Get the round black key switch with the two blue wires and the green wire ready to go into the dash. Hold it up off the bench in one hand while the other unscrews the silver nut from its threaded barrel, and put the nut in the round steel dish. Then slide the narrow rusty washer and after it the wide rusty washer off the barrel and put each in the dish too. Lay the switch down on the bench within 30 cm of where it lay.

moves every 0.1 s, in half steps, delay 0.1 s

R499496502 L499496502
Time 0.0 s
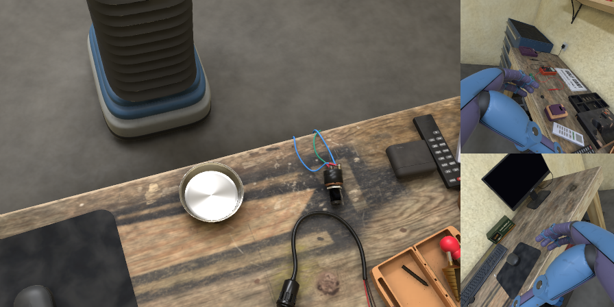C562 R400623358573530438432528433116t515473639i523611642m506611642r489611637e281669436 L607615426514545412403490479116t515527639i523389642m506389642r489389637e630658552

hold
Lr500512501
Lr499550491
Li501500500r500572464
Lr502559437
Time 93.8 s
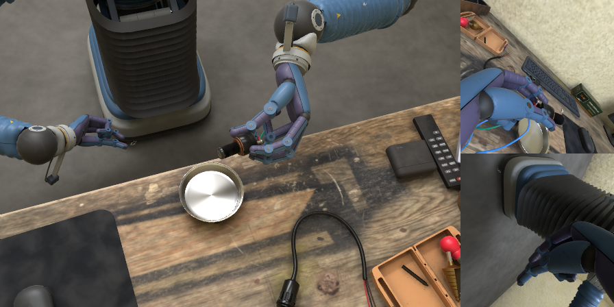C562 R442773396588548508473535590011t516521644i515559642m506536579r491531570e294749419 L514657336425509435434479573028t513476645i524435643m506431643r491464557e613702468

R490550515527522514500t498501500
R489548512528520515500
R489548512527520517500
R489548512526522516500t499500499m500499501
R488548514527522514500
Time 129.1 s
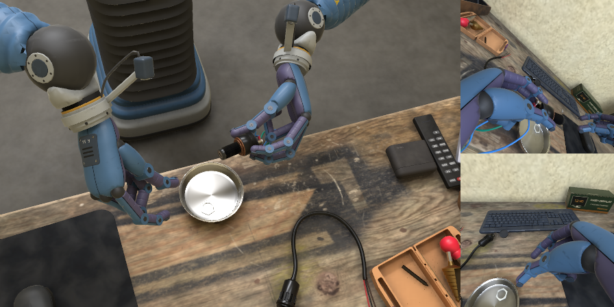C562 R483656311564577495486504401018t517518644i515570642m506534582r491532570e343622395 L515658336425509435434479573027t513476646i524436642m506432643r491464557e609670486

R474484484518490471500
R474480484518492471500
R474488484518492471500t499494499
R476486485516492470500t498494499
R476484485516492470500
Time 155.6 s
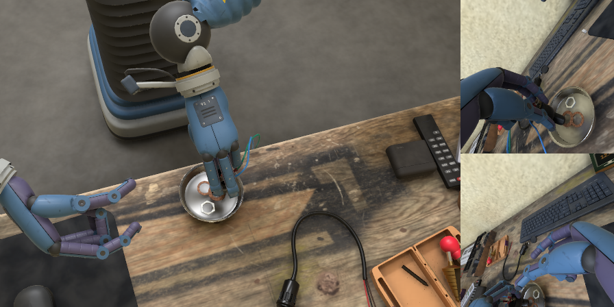C562 R473644301594520528518540410024t516513644i515570642m506534581r491532570e333647395 L504670326523595481471526592027t513476645i525436642m506431643r491464557e567605451

L520448508494494508500
L530460511486488513500e523498517
L536480512482484518500
L534496513480482521500
L534506513480480521500
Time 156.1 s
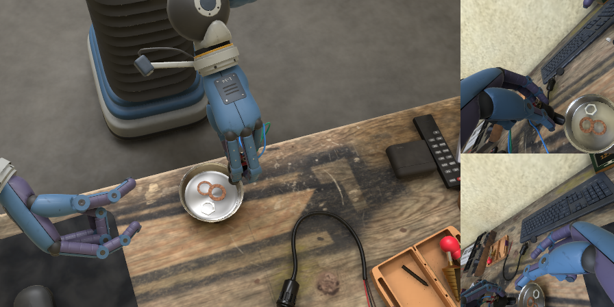C562 R473644302594520528518540410024t516513644i515570642m506534581r491532570e333647395 L510661327517595474461531587027t513476645i525436642m506431643r491464557e573603457

L536506514480480521500
L536504514478480520500e533530515
L536506514478480520500e532528517
L534506513480480521500e527532512
L535506511480480521500e529538513
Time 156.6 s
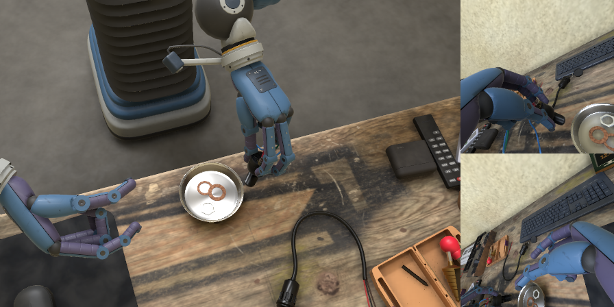C562 R473644301594520528518540410024t516513644i515570642m506534581r491532570e333647395 L519664330503589456438537569027t513476645i525436642m506431643r491464557e584610462

L536506512478480520500e527538512
L536506514478480520500e528536515
L533506515480482521500e527538514
L534508513480482521500t505467496m499523488e520540508
L534510513478480520500e520542508
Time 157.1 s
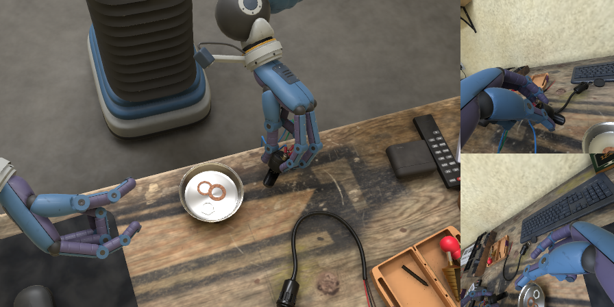C562 R473644302594520528518540410024t516513644i515570642m506534581r491532570e333647395 L528666332496579439420534549027t513476645i525436642m506431643r491464557e593618468

L533506510477480522500e519542510
L532506512479480523500e518540509
L531508514480480521500e516540508
L534508513478480520500t502466496e514540507
L532510512478480520500e514542507
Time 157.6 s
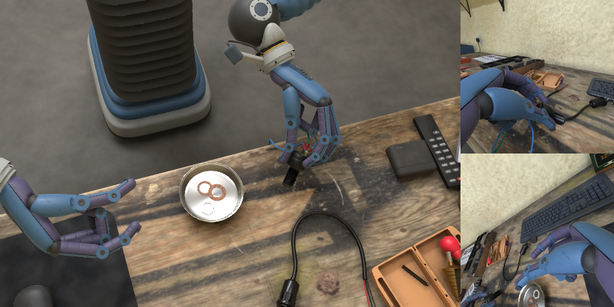C562 R473644301594520528518540410024t516513644i515570642m506534581r491532570e333647396 L535667334494566425408525529027t514477645i525436642m506432643r491464557e599628472

L530508511481482519500
L528508510481482519500e510556503
L528506510482484518500e508570502
L528516510484488514500e511580508
L534524509485492510500e511580513
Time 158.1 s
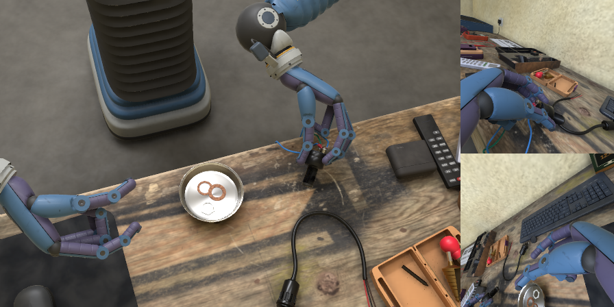C562 R473644301594520528518540410024t516513644i515570642m506534581r491532570e333647395 L544670336498549413401510508027t513476645i525436642m506432643r491464557e603641475

L535534507487496507500e511584517
L529536506489498503500e510578519
L520532506492500503500e504568514
L510524503e499554506
L504516502e494538499
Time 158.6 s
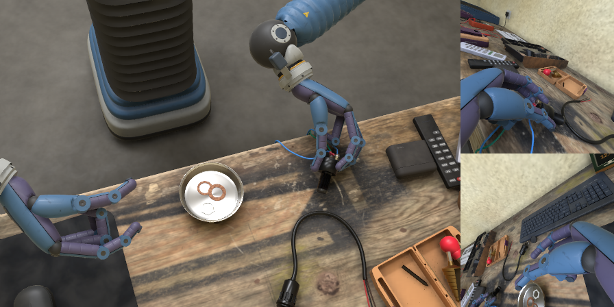C562 R473644301594520528518540410024t516513644i515570642m506534581r491532570e333647395 L551678336498541409400506505027t513476645i525436642m506432643r491464557e606660480

L499506502e493524496
hold
hold
L501498503
hold
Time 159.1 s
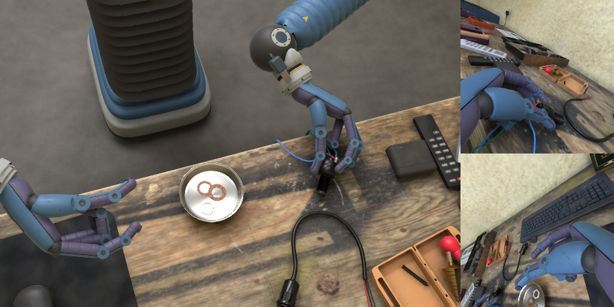C562 R473644301594520528518540410024t516513644i515570642m506534581r491532570e333647395 L552681336498541409400506505027t513476645i525436642m506432643r491464557e606665481

hold
hold
hold
hold
Lt502467496i497515494
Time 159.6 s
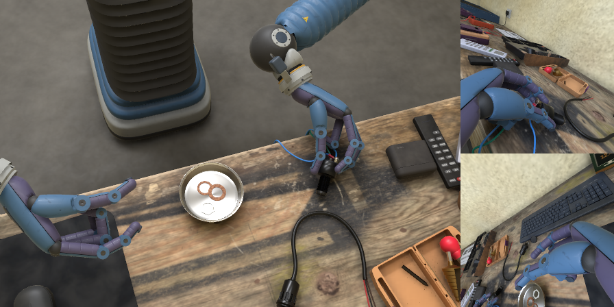C562 R473644301594520528518540410024t516513644i515570642m506534581r491532570e333647395 L552681337498541409400506505027t513476645i525436642m506432643r491464557e606665481

hold
hold
hold
hold
hold
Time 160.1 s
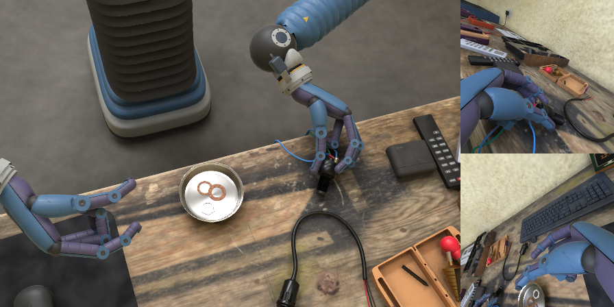C562 R473644301594520528518540410024t516513644i515570642m506534581r491532570e333647395 L552681337498541409400506505027t513477645i525437642m506432643r491464557e606665481

hold
hold
hold
hold
hold
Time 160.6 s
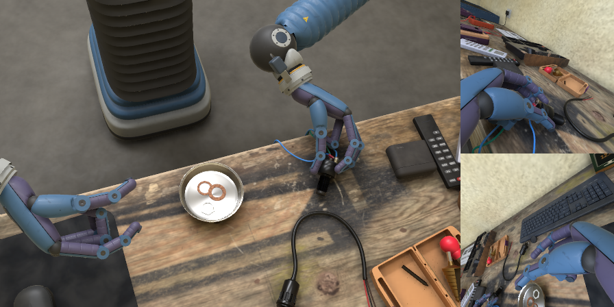C562 R473644301594520528518540410024t516513644i515570642m506534581r491532570e333647395 L552681337498541409400506505027t513477645i525437642m506432643r491464557e606665481

hold
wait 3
L501500503e495522497
L501502503e491532495
L499504502e494532499
L499498502e493522496
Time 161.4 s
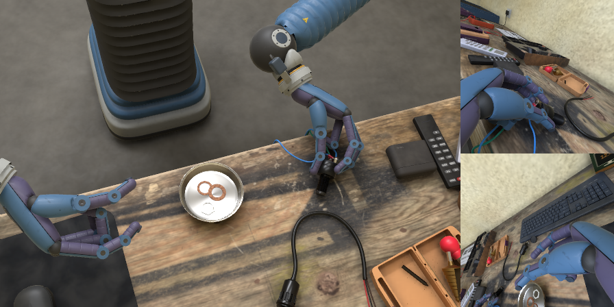C562 R473644301594520528518540410024t516513644i515570642m506534581r491532570e333647395 L552682337498541409400506505027t513477645i525437642m506432643r491464557e606668481

L501500503
L501500503
hold
L501496503
hold
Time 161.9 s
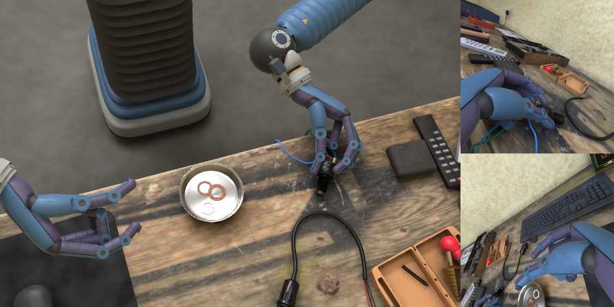C562 R473644301594520528518540410024t516513644i515570642m506534581r491532570e333647395 L551682337498540409400506505025t513475645i525438641m506432643r491464557e605671481

hold
hold
hold
hold
hold
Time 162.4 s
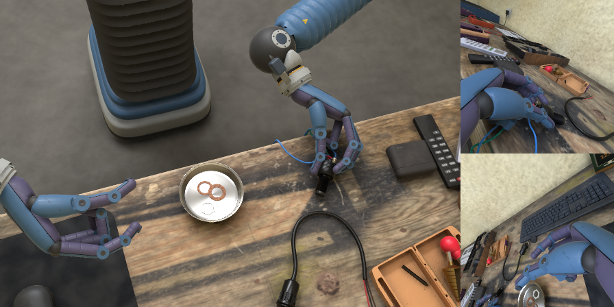C562 R473644301594520528518540410024t516513644i515570642m506534581r491532570e333647395 L551682337498541409400506505025t513475645i525438641m506432643r491464557e605671481

Lt502470497i497513496m500521491
Lt501485500i498506498m500511496
Lt500501500i500499500m499500500
Lm500499500
Lt500501500i501499500
